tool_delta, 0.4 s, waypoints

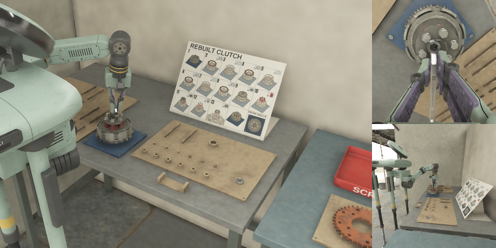R -233 726 1270, -13 99 6, -96 -11 -25, 10. Base. Camera 856, 1 53 85, 100 -3 0

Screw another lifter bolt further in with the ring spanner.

R501528502490512396490
